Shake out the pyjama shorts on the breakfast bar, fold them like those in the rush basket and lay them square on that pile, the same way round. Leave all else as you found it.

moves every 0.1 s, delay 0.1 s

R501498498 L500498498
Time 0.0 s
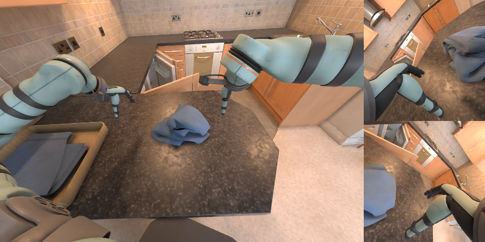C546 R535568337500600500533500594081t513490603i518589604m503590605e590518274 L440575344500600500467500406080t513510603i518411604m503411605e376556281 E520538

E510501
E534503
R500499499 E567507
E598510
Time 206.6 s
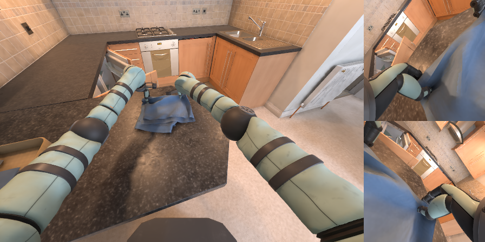C547 R497605399499598518490482598001t514536603i517550606m505549606e539560304 L451609390502599484514484402003t513468603i518452605m504451605e433572303 E500539

R503489496503499501500 L501487496508500501500
R503487495503499501500 L500485496508500501500
R503486495503500500500 L500484495508500501500
R502485495503500500500 L501482495509501501500
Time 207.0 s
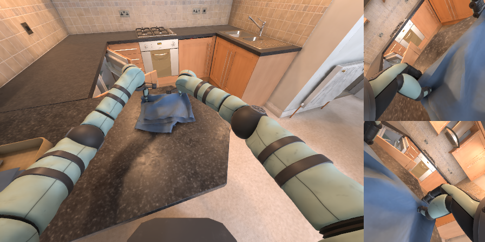C547 R498600398498597523489477597001t514536603i517550606m505549606e546560306 L450603390500600496514496401003t513467603i517452605m504451605e427577300 E500539

R502483495504499501500 L501480496510501502500
R503480494505499501500 L500479495510501502500
R503477492506499501500 L500476494511501501500
R502474490508499501500 L501473491512501501500
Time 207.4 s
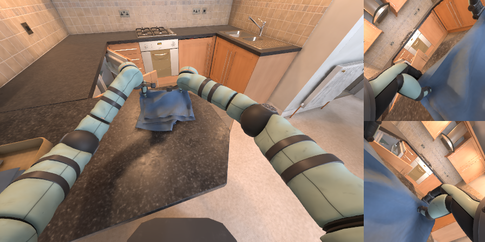C547 R498592396496595530488470595001t514536603i518550606m505549606e554560307 L450594388498599512512512402003t513467603i517452605m504451605e422580298 E500539

R502471486509499501500 L501468488513501501500
R503468483509499501500e523494500 L501466485513501502500t505469482
R503465480509498501500 L501464482514501502500
R503464479510498501500 L502464481514502501500
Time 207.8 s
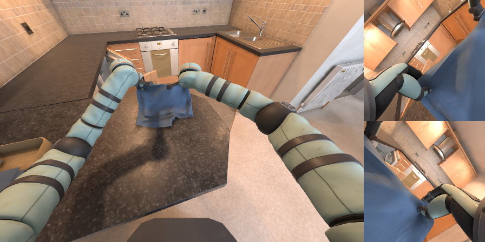C547 R499579390494590543487457589001t514536603i518550606m505549606e565558307 L451580383496595532510533406003t513467602i517452605m504450605e417583295 E500539

R503464479510499502500 L502465480514502501500m500513494
R503465478510499502500 L502465480514501502500t505469482e488500495
R503467478511499501500 L502467479513501501500
R503468477511499502500e514495498 L502468478513501501500i499524488
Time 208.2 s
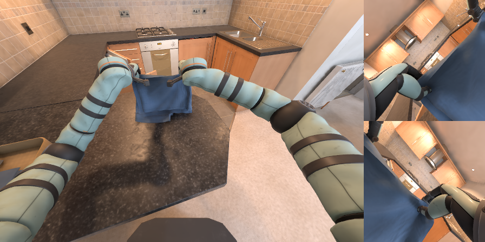C547 R499565383491583555486444582001t514536603i518550606m505549606e572557306 L451567377495587550508550414003t513467602i517452605m504450605e413584293 E500539

R502469477510498502500 L502469478513501501500
R502469477510498501500 L502470478513500501500t505469482i499524487
R503471478509499501500 L502471479512500501500
R503473480509500502500 L502473480511501501500t505468482
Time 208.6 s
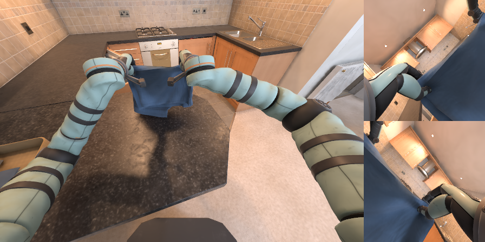C547 R500550372487572568486431571000t514536603i517550606m505549606e579554305 L452552367494574567506567426003t512467603i517452605m504450605e409585291 E500539

R502475481508500502500 L502475481509501501500
R502476482508500501500e505494499 L502476483508501501500i499525487m500514493e496495500
R502477484507500501500 L502477485508500501500t505468481e495494500
R501479485506500501500 L501479485508500500500
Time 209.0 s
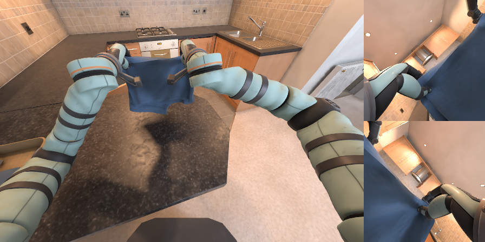C547 R501540365485563576488423562000t514536602i517550606m505549606e581552305 L453542360494564576504577436003t513466603i517451605m505450606e408583291 E500539

R501481485506500501500 L501481486507501500500
R501482486506500501500 L501482487506501501500
R501483487505500501500 L502482488506501501500
R502485488505500501500 L502484489505500500500
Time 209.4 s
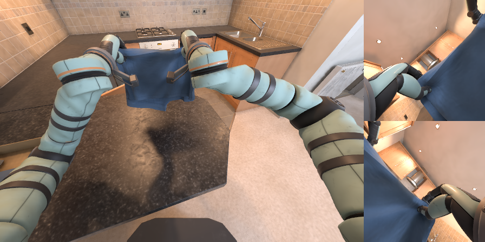C547 R501533360484557581489418556000t514537602i517550606m505549606e581552305 L453534355495557582503582443003t513466603i518451606m505450606e407582291 E500539

R501490492 L501489492503500500500
R501495496
hold
hold
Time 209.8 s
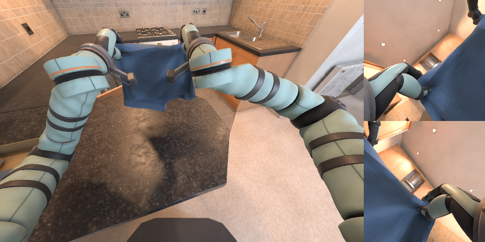C547 R501530358484555582489416553000t514537602i517550606m505549606e581551305 L453532354495555584503584445003t513466603i518451606m505450606e407581291 E500539

hold
hold
hold
L501498499
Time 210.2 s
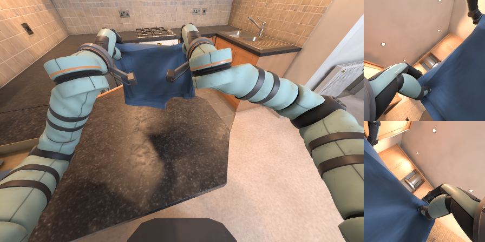C547 R501530358484555582489416554000t514537602i517550606m505549606e581551305 L453532354494555584503584445003t513466603i518451606m505450606e407582291 E500539

hold
hold
hold
hold
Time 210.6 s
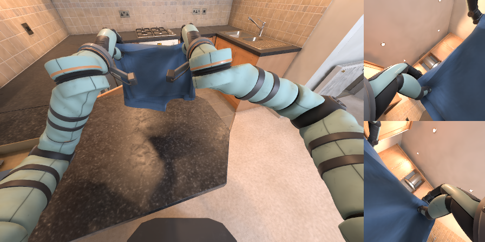C547 R501530358484555582489416554000t514537602i517550606m505549606e581551305 L453532354495555584503584445003t513466603i518451606m505450606e408581291 E500539

hold
hold
hold
hold
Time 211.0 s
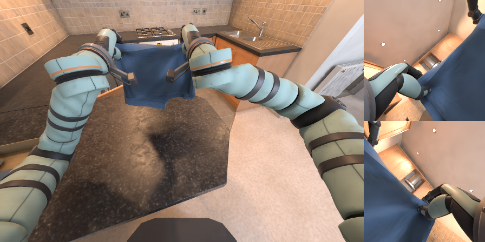C547 R501530358484555582489416554000t514537602i517550606m505549606e581551305 L453532354495555584503584445003t513466603i518451606m505450606e408581291 E500539

hold
hold
hold
hold
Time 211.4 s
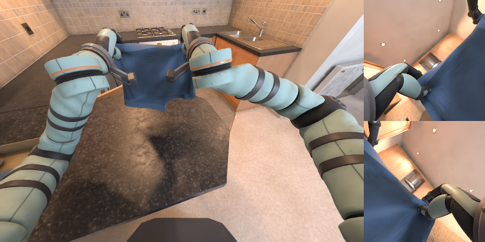C547 R501530358484555582489416554000t514537602i517550606m505549606e581551305 L453532354494555584503584445003t513466603i518451606m505450606e408581291 E500539

hold
hold
hold
hold
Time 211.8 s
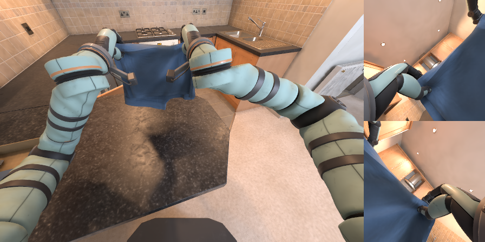C547 R501530358484555582489416554000t514537602i517550606m505549606e581551305 L453532354495555584503584445003t513466603i518451606m505450606e408581291 E500539

hold
hold
hold
hold
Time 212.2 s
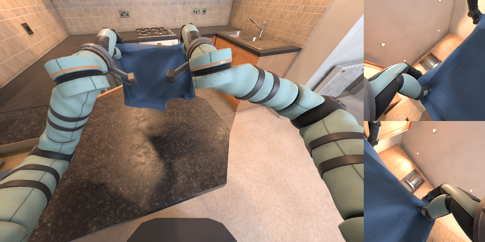C547 R501530358484555582489416554000t514537602i517550606m505549606e581551305 L453532354494555584503584445003t513466603i518451606m505450606e408581291 E500539

hold
hold
hold
hold
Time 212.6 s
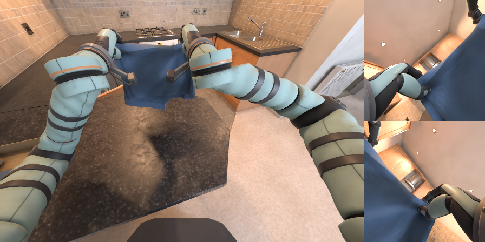C547 R501530358484555582489416554000t514537602i517550606m505549606e581551305 L453532354495555584503584445003t513466603i518451606m505450606e408581291 E500539

hold
hold
hold
hold
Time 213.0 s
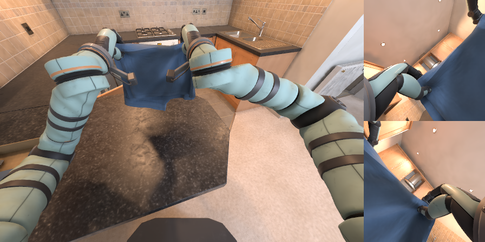C547 R501530358484555582489416554000t514537602i517550606m505549606e581551305 L453532354494555584503584445003t513466603i518451606m505450606e408581291 E500539

hold
hold
hold
hold
hold
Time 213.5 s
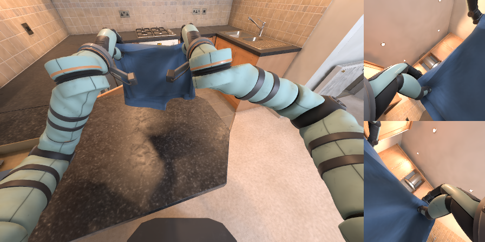C547 R501530358484555582489416554000t514537602i517550606m505549606e581551305 L453532354495555584503584445003t513466603i518451606m505450606e408581291 E500539

hold
hold
hold
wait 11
B499502502
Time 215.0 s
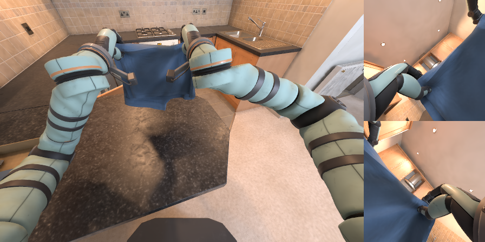C547 R501530358484555582489416554000t514537602i517550606m505549606e581551305 L453532354495555584503584445003t513466603i518451606m505450606e408581291 E500539

B495508509
R499498498 B489517519
B482525528
B477533537
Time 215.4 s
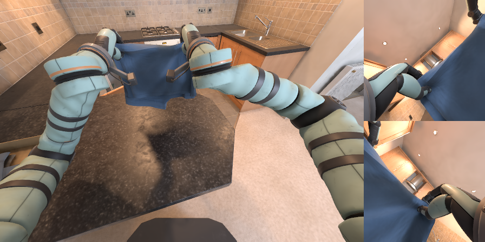C547 R501531358484555582490416554000t514537602i517550606m505549606e579551303 L453532353494555583502584445003t513466603i518451606m505450606e405581290 E500539

B472540545
B468545551
B465549556
B463551559
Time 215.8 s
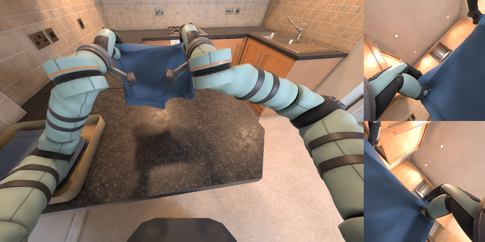C547 R501530358484555582489416554000t514537602i517550606m505549606e581551304 L453532354494555584503584445003t512466603i518451606m506450606e407581291 E500539

B461553561
B461553562
B462552560
B464549556
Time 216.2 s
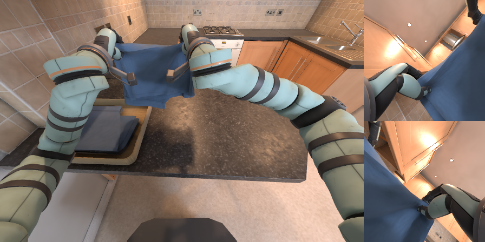C547 R501530358484555582489416553000t514537602i517550606m505549606e582551304 L454532354495555584503584446003t512466603i518451606m506450606e408581291 E500539

B468545552
B472539545
B477533537
B482526529
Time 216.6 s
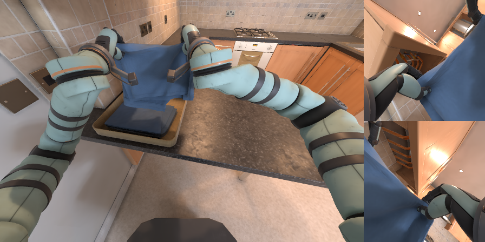C547 R502530359484555582489416553000t514537602i517550606m505549606e583551305 L454532354495555584503584446003t512466603i517451606m506450606e409581292 E500539

B488518520
B494509510
hold
hold
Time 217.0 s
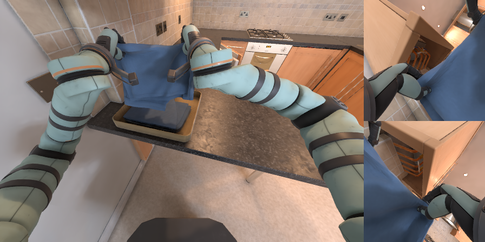C547 R502531359484555582489416553000t515537602i517550606m505549606e583551305 L454532355495555584503584446003t512466603i517451606m506450606e409581293 E500539

hold
hold
hold
hold
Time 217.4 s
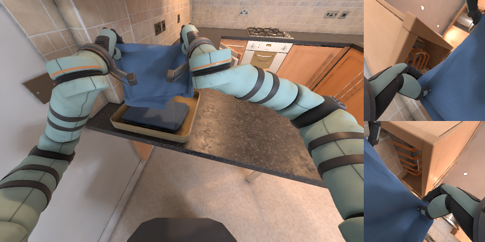C547 R501531358484555582489416553000t515537602i517550606m505549606e581551304 L453532354495555584503584445003t512466603i517451606m506450606e407581291 E500539

hold
hold
hold
hold
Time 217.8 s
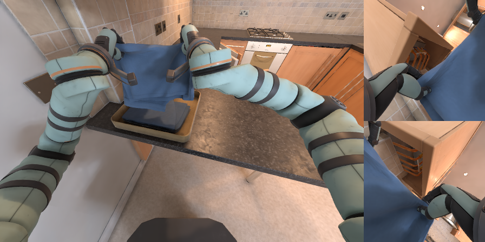C547 R501531359484555582489416554000t515537602i517550606m505549606e581551305 L453532354495555584503584445003t512466603i517451606m506450606e407581291 E500539

hold
hold
hold
hold
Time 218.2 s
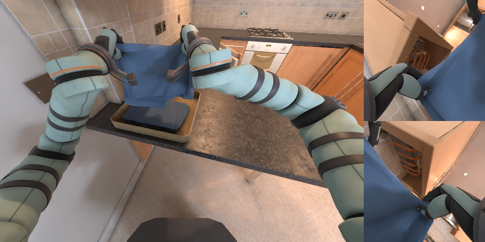C547 R501530359484555582489416553000t515537602i517550606m505549606e581551305 L454532354495555584503584445003t512466603i517451606m506450606e408581291 E500539

hold
hold
hold
hold
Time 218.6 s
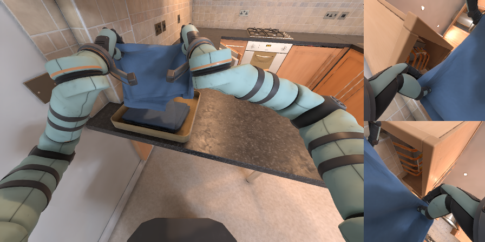C547 R501531359484555582489416554000t515537602i517550606m505549606e581551305 L453532354495555584503584445003t512466603i517451606m506450606e407581291 E500539

hold
hold
hold
hold
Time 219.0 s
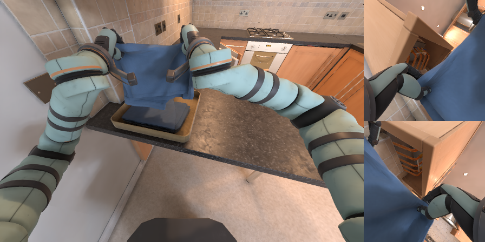C547 R501531359484555582489416553000t515537602i517550606m505549606e581551305 L453532354495555584503584445003t512466603i517451606m506450606e407581291 E500539

hold
hold
hold
hold
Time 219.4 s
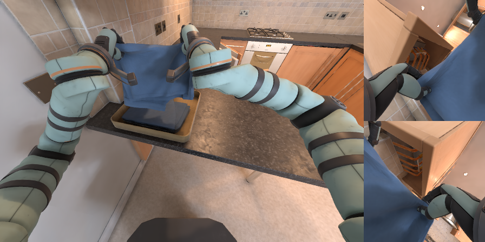C547 R501531359484555582489416553000t515537602i517550606m505549606e581551305 L453532354495555584503584445003t512466603i517451606m506450606e407581291 E500539

hold
hold
hold
hold
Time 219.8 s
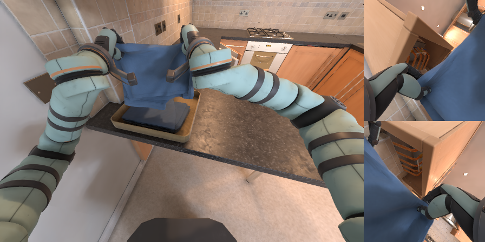C547 R501531359484555582489416553000t515537602i517550606m505549606e581551305 L453532354495555584503584445003t512466603i517451606m506450606e407581291 E500539

hold
hold
hold
hold
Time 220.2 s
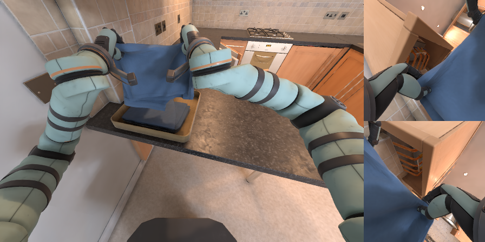C547 R501531359484555582489416553000t515537602i517550606m505549606e581551305 L453532354495555584503584445003t512466603i517451606m506450606e407581291 E500539

hold
hold
hold
hold
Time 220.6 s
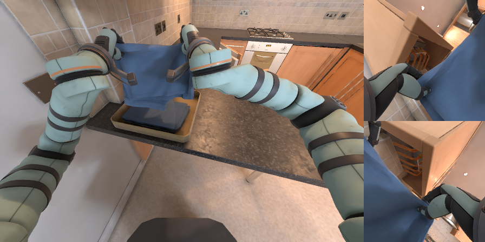C547 R501531359484555582489416553000t515537602i517550606m505549606e581551305 L453532354495555584503584445003t512466603i517451606m506450606e407581291 E500539

hold
hold
hold
hold
hold
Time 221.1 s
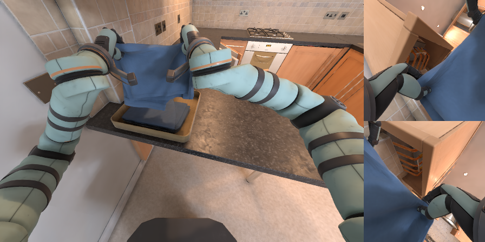C547 R501531359484555582489416553000t515537602i517550606m505549606e581551305 L453532354495555584503584445003t512466603i517451606m506450606e407581291 E500539

hold
R500497503500501500500 L500497504500501500500
R500497507500502500500 L500496510
R501497509500502500500 L500496513500502500500
R501496509501502500500 L500497513
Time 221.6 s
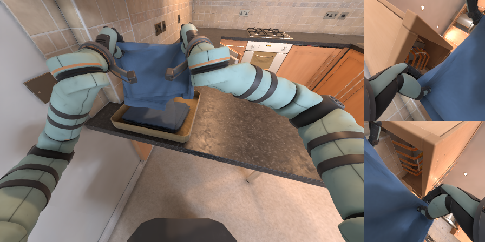C547 R501530361485555582490416554000t515537602i517550606m505549606e580551305 L453531357495555583502584445003t512466603i517452606m506450606e407581292 E500539

R501496510501502500500 L500497513501502500500
R501496510500502500500 L500496514501503500500
R500496511500503500500 L500495516501503500500
R500496513500503500500 L500495517500503500500
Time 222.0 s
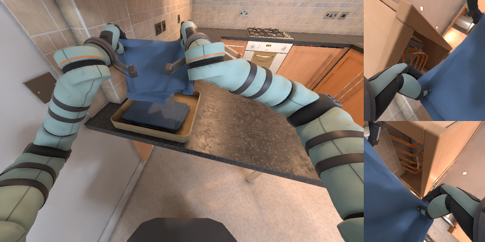C547 R501529366489555583492416554000t514537602i517550606m505549606e577550306 L453531365499555584500584445003t512466603i517451606m506450606e406578292 E500539

R501496514500503500500e495494501 L500496519500503500500
R501496515501503501500 L500496521501503500500
R501496515501503501500 L501496521501503500500
R501496516500504500500 L501496522500504500500
